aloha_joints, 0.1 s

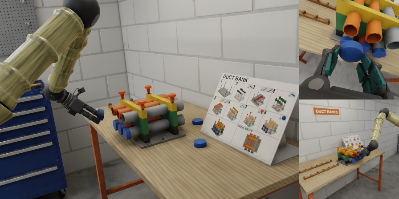R joints 129 16 43 116 72 74 132, 752 -100 125, 58 -43 -69, -59 -81 2, 53. Torso joints 566. Base. Camera -252 -975 526, 84 48 -25, 47 -88 -10
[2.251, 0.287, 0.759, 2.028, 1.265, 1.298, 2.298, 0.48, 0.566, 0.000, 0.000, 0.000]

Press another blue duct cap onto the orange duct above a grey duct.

[2.237, 0.269, 0.726, 1.986, 1.186, 1.302, 2.323, 0.39, 0.566, 0.000, 0.000, 0.001]
